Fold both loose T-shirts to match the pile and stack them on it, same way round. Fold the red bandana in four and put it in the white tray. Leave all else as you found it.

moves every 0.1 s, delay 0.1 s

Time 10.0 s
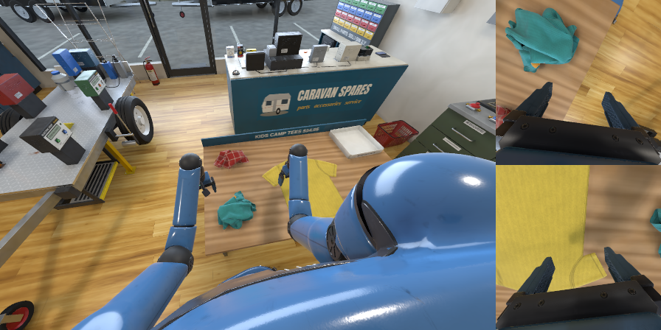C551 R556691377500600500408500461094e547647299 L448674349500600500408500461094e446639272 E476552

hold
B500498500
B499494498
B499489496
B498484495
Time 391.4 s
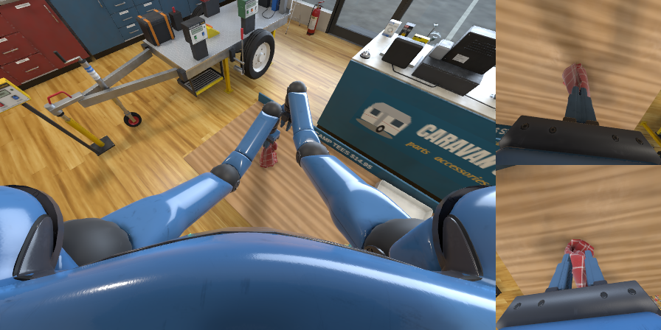C562 R551672403499600501571502430026e552614322 L523674374500600501426500567002e481622306 E500562

R508488500504505505509 L501493499503490500500
R510485499506507506500 L498487498503488500500
R511483497507508506500 L494483498503486499500
R508486496505507506500 L492483500503485497500
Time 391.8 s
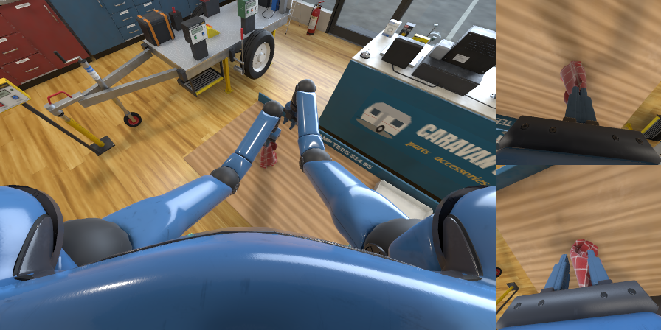C562 R554667402492599509564512424035e555618318 L523670373500600505416497554002e480623304 E500562

R505490496503505507504 L492484500502485495500
R503494496502504507500 L492487500501486494500
R502495497501503506500 L493489501501486493500
R502495497501503506500 L494489501500486492500
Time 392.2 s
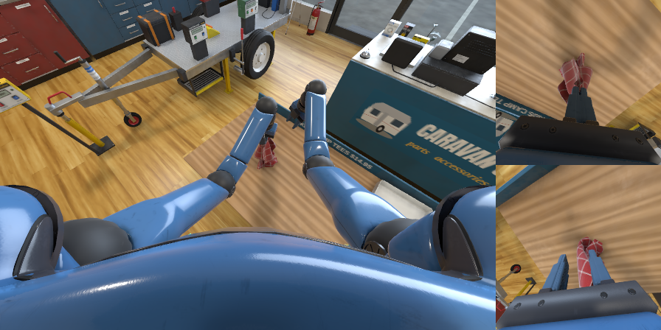C562 R557663401483597515557522421039e559623314 L520663374506599509406503534002e477627303 E500562

R502496496501504506505 L494489501500486492500
R502496496501504507500 L493488501501486492500
R502495496501503507500 L492487500501485493500
R501495495501503506500 L492487501501485493500
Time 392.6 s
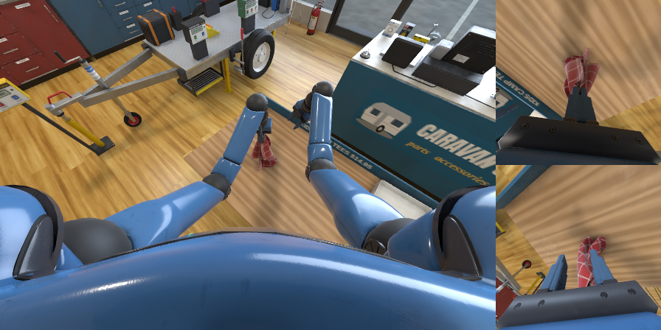C562 R558661399475595518550529418044e561625312 L517658374516598512402515513002e473629301 E500562

R501495495501503506504 L492487502501486492500
R501495496501504507500 L491487501501486492500
R501495496501504507500 L491486501500486492500
R501496495501503506500 L491486502500486493500
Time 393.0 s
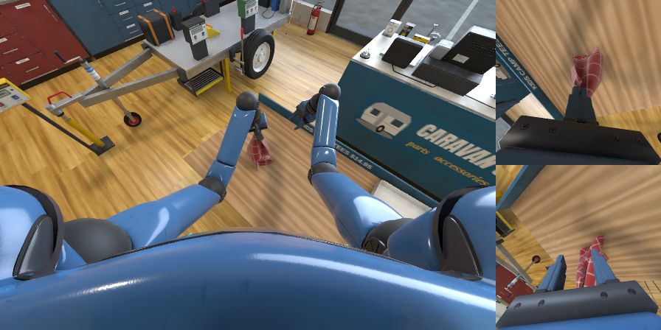C562 R558658397466591522541535416048e564627309 L512651375525595518405528489002e468632299 E500562

R501496495500503506504 L491486502501486493500
R500496495500503507500 L490486502501486492500
R499495495501503507500 L490486502501486492500
R499496495501504506500 L490486502501486493500
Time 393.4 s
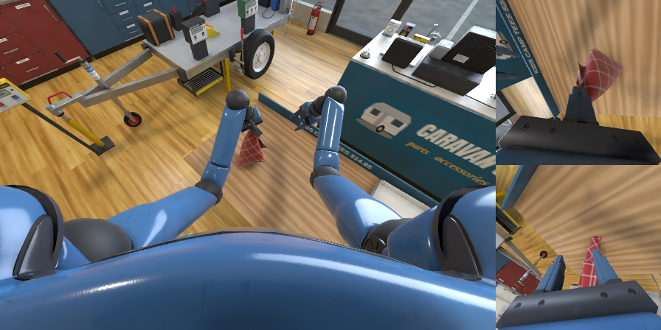C562 R558657395459588524534539415052e565628307 L509646376531592524412537472002e465634298 E500562

R499496496501504506505 L490487502501486493500
R498496495500503507500 L490486501499487491500
R498495495499502507500 L489486501497488490500
R498496494498502508500 L489486501495489490500
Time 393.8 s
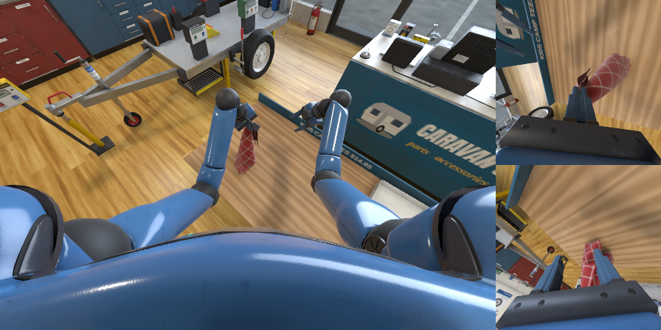C562 R558655393452583527526543413057e567631304 L504640377536588531425547454002e462635297 E500562

R497496494498501508500 L489486501494490489500
R495496494498501508500 L489486501495490489500
R495496494498502508505 L489487501495490489500
R495497494498502508500 L490487501494490488500
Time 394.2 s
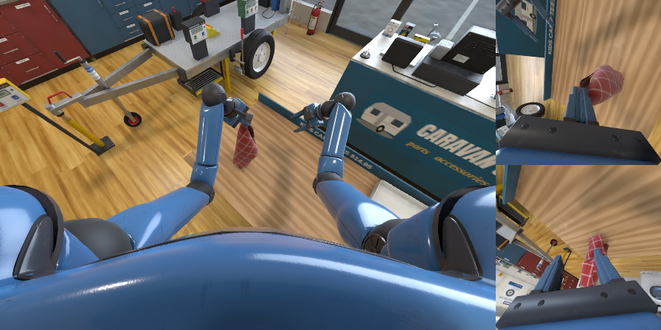C562 R556654391443578526519543412057e568631303 L499634377545584530441554440002e458635299 E500562

R495496494498501508500 L490487501494490488500
R494496495497501508500 L490487501495490489500
R494497495497501508500 L490488502495490489500
R494497495498501508500 L490488502494490489500
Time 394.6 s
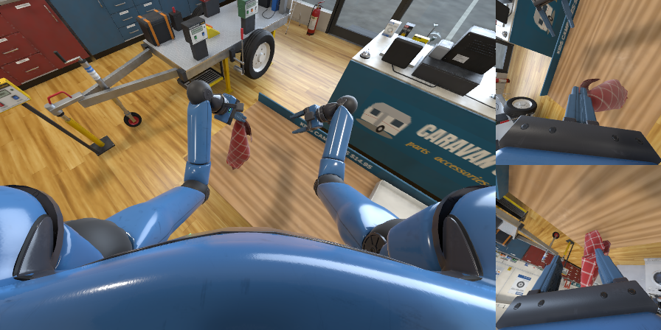C562 R554652389434571524511541410062e569632301 L495629378555578531462557427002e454635300 E500562

R494496495498501508507 L490488501494490489500
R493496495498502509500 L490488501494490489500
R493497495498502508500 L490488501495490489500
R494497495498501507500 L491490502496491490500
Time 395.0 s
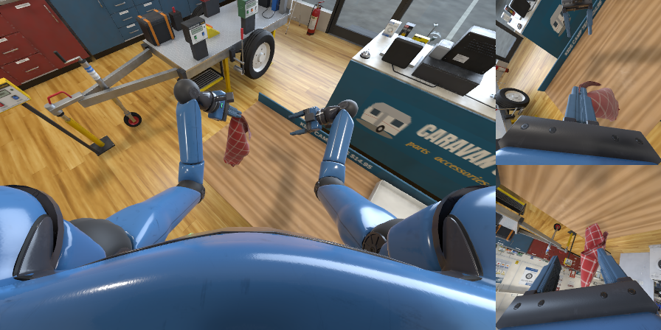C562 R551651387426563524504539408069e570633299 L491623379563571533483554418002e449635300 E500562

R495497496498501506500 L492492502496492492500
R497498497499501504500 L495494501497495494500
R498499498499500503500 L497495500498496495500
L498497500
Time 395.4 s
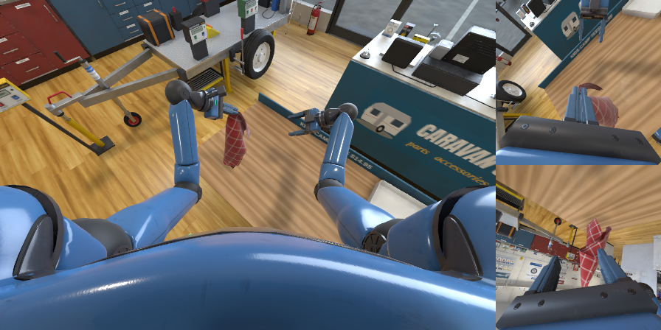C562 R549650385422558524500538407069e570635298 L488620379567565536498551414002e447636299 E500562

R499499500
hold
hold
hold
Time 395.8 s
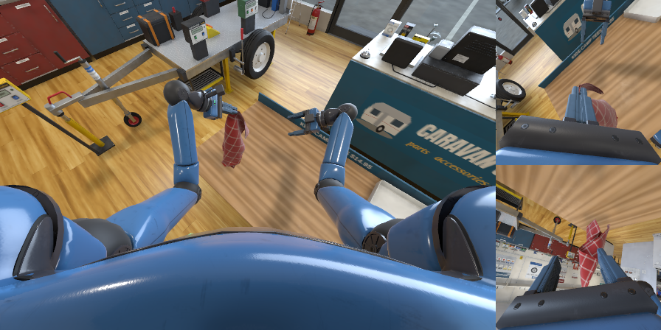C562 R549650385421557523500537407069e570634298 L487620379567564537500550413002e446636299 E500562

hold
hold
hold
hold
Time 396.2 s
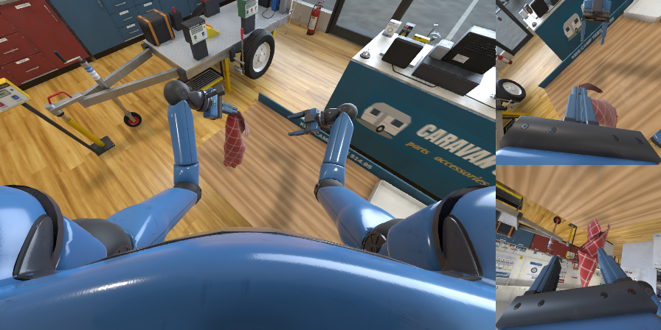C562 R549650385421557523500537407069e570634298 L487620379567564537499550413002e446636299 E500562

hold
hold
hold
hold
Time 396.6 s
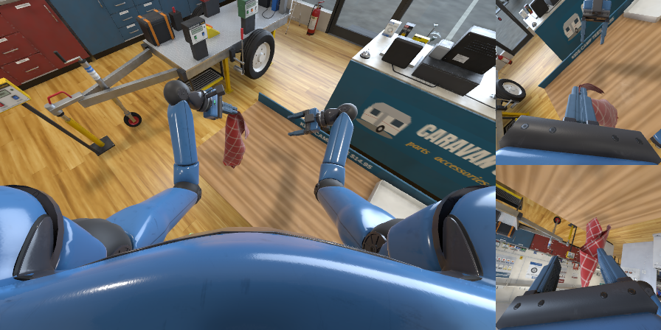C562 R549650385421557523500537407069e570634298 L487620379567564537499550413002e446636299 E500562

hold
hold
hold
hold
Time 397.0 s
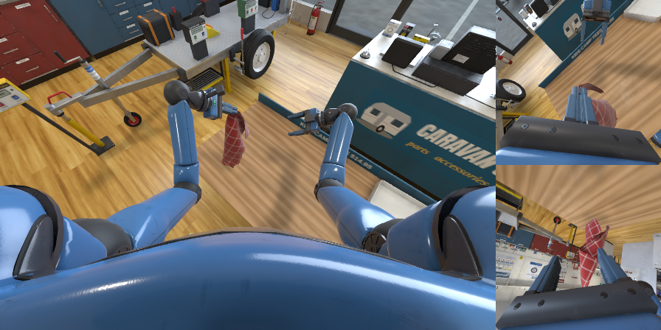C562 R549650385421557523500537407069e570634298 L487620379567564537499550413002e446636299 E500562

hold
hold
hold
hold
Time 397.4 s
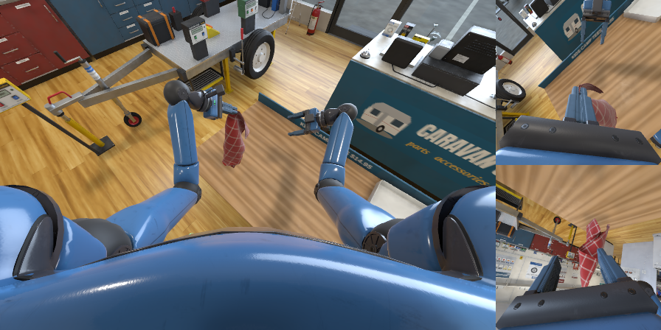C562 R549650385421557523500537407069e570634298 L487620379567564537499550413002e446636299 E500562

hold
hold
hold
hold
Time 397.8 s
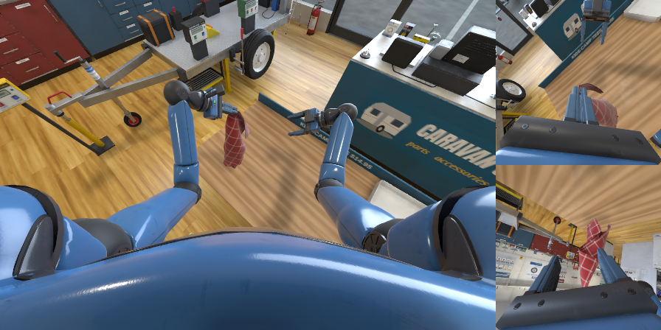C562 R549650385421557523500537407069e570634298 L487620379567564537499550413002e446636299 E500562

hold
hold
hold
hold
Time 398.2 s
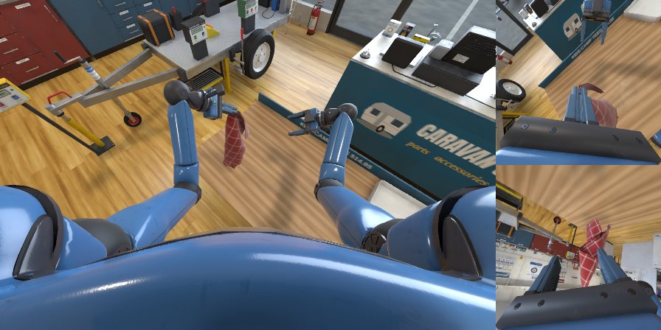C562 R549650385421557523500537407069e570634298 L487620379567564537499550413002e446636299 E500562

hold
hold
hold
hold
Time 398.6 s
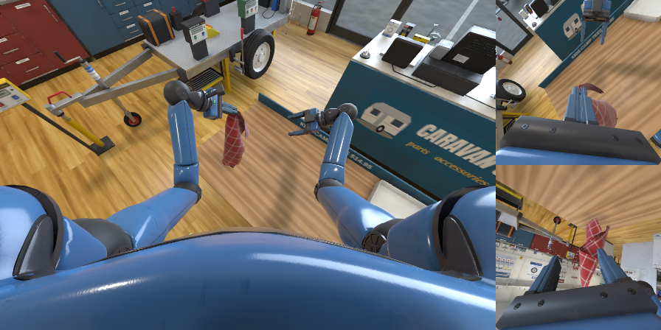C562 R549650385421557523500537407069e570634298 L487620379567564537499550413002e446636299 E500562

hold
hold
hold
hold
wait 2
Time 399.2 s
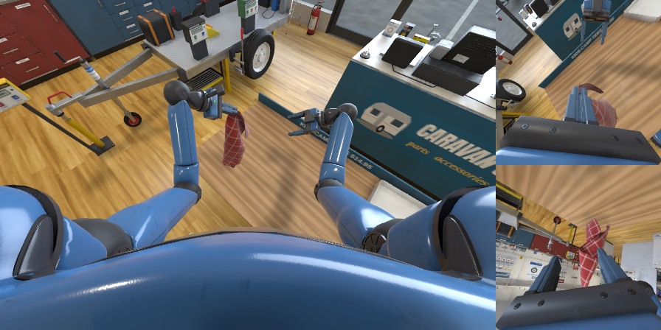C562 R549650385421557523500537407069e570634298 L487620379567564537499550413002e446636299 E500562

hold
hold
hold
R498500498500502501500
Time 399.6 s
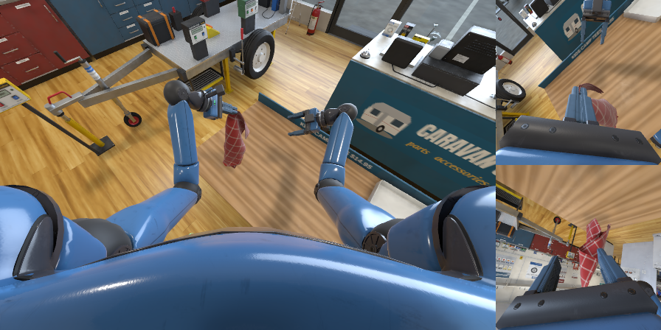C562 R549650385421557523500537407069e570634298 L487620379567564537499550413002e446636299 E500562

R495500496500505503500
R492500494500508504500
R489500493501510505493
R486500491501512506500
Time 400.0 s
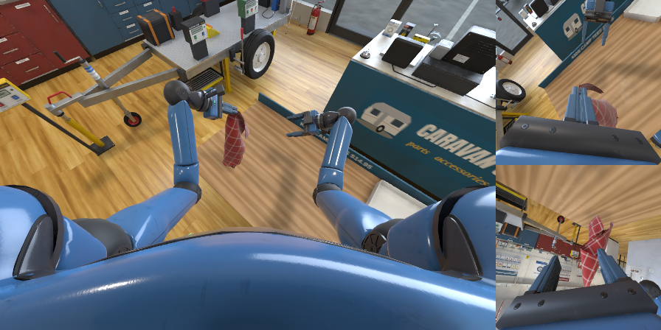C562 R547650384421554529492537407069e568637293 L487620379567564537499550413002e446636299 E500562

R484501490500514507500
R483501490500515508500
R483501489500515508500
R483501489500515508492
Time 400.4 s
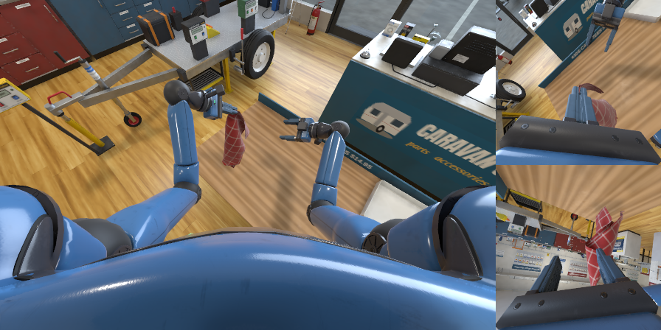C562 R540650380424546545469535412062e562645280 L487620379567564537499550413002e446636299 E500562

R483501490501515508500
R483501490501515508500
R483501490500515508493
R483500491500515508500
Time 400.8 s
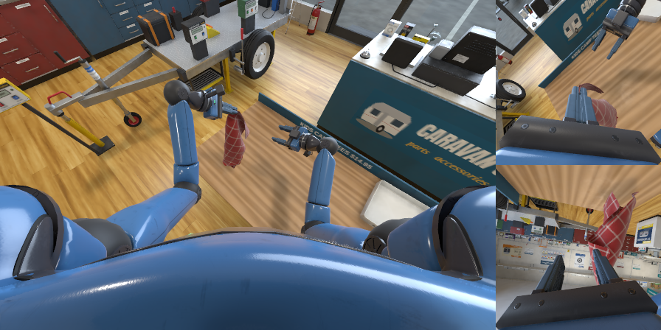C562 R531651375432537564443530423048e555650260 L487620379567564537499550413002e446636299 E500562

R482501491500515508500
R481502490501515508500
R480502490501515508494
R480502490500515507500
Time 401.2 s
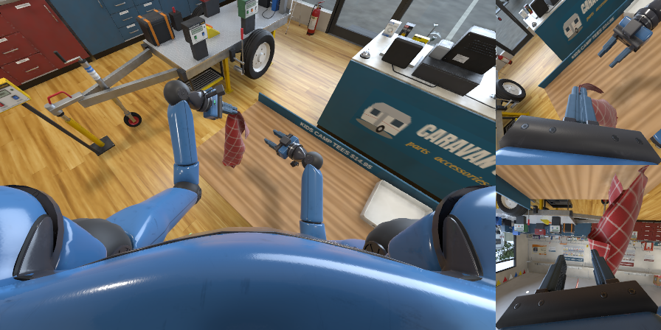C562 R524652372443530577426523437047e553650248 L487620379567564537499550413002e446636299 E500562

R481501491500515507500
R483501492500514507500
R484501494500513507493
R485502495500512507500
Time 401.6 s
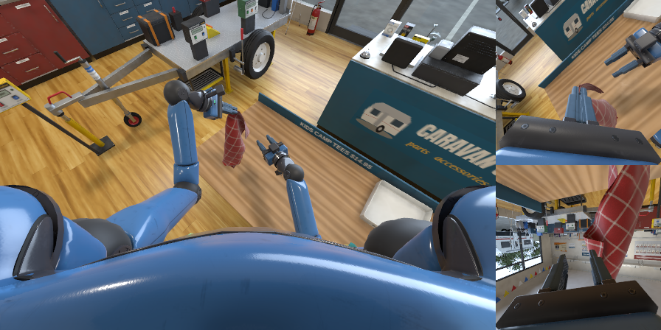C562 R516652368459525588412514455041e555650239 L487620379567564537499550413002e446636299 E500562

R487502496500511506500
R488500497501511506500
R484501497501511506500
R481502498500511506500
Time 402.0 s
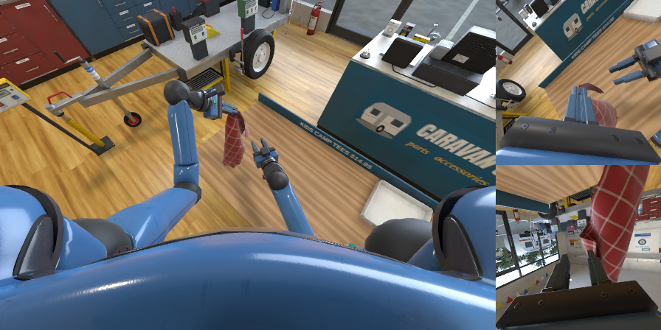C562 R510653366473521594404506471034e558650238 L487620379567564537499550413002e446636299 E500562

R481501501500510505500
R482501504500508504500 L500500500
R486501506500506503500
R491501506500504502500
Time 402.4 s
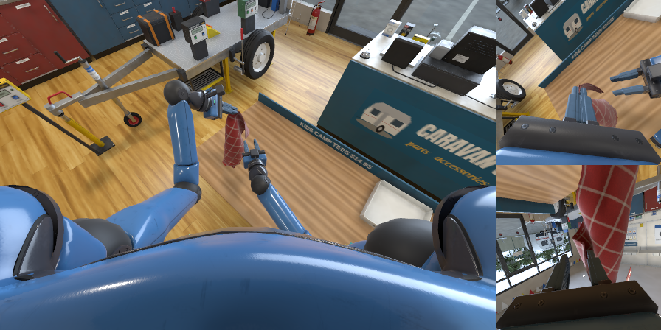C562 R500654367486519597401498486034e555650246 L487620379567564537499550413002e446636299 E500562

R496501503500502501500
hold
R500500500
hold
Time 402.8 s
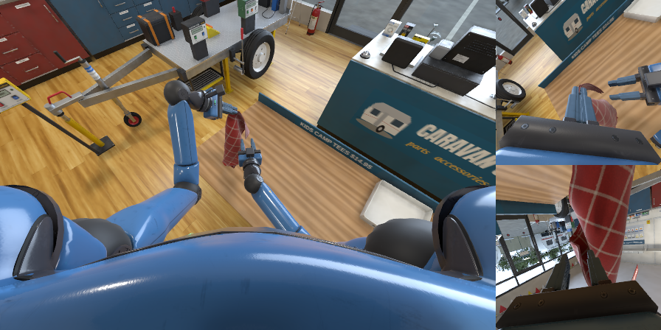C562 R499654368489518598401497489034e554650248 L487620379567564537499550413002e446636299 E500562

hold
R500500503
R500501507
R499502512
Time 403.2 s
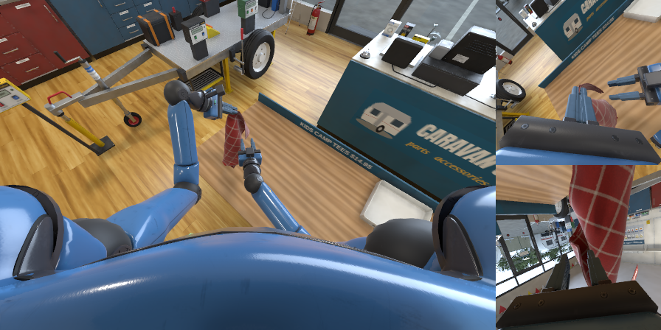C562 R499654369489519598401497489034e553650249 L487620379567564537499550413002e446636299 E500562

R498503516
R499504517
R499504517500500500496
R499503513
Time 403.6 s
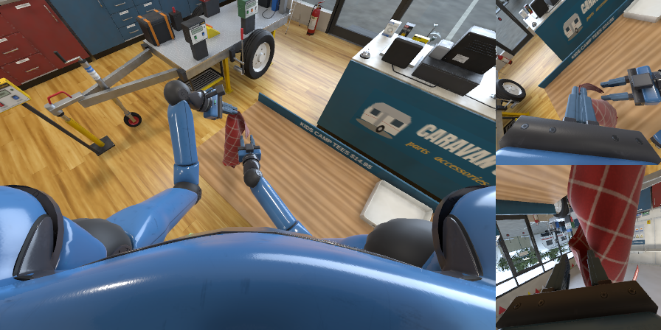C562 R498656375489518598401497489034e551650252 L487620379567564537499550413002e446636299 E500562

R499502509
R500501505
hold
hold
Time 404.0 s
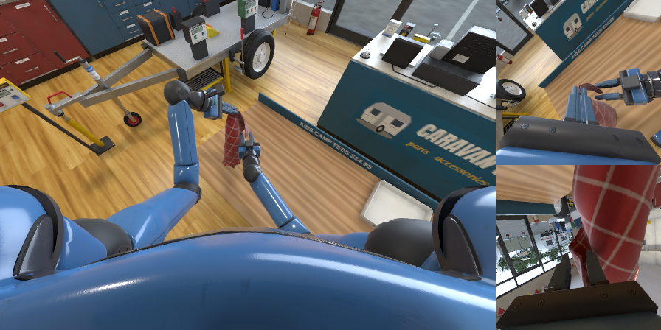C562 R498657380489518598401497489030e549650256 L487620379567564537499550413002e446636299 E500562

hold
hold
hold
R500500500500500500490
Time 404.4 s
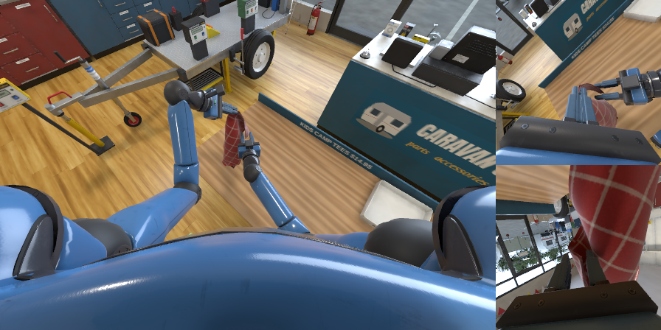C562 R498657380489518598401497489030e549650256 L487620379567564537499550413002e446636299 E500562

hold
hold
hold
R500500499500500500490
